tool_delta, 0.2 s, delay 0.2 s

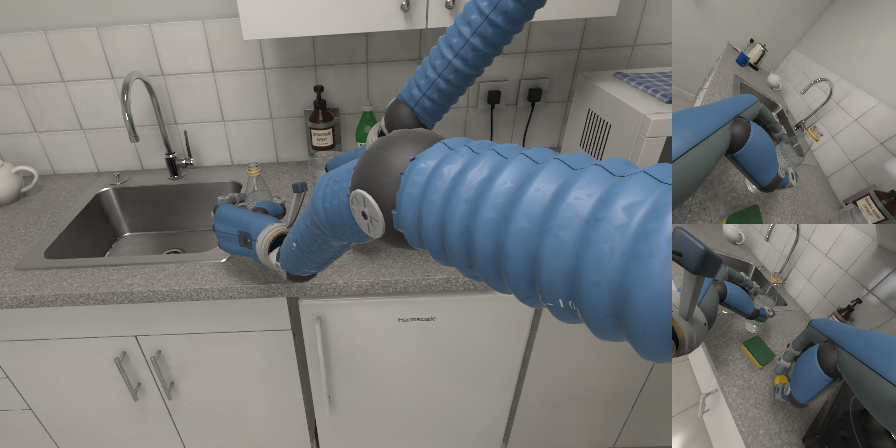R 3 552 842, -1 100 3, -54 -3 84, 20, tips 26 49 198, 42 92 200, 11 96 200, -19 68 91. L -220 529 908, 6 26 96, 100 0 -6, 57, tips 27 -30 198, 37 -113 200, 7 -114 199, -22 -110 194. Camera 648, -3 55 83, 100 6 0

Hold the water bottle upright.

R505505426502501464485t501512497i499495499m500494498r500501499 L500500501500500500485t501489498i500507498m500504499r500501500
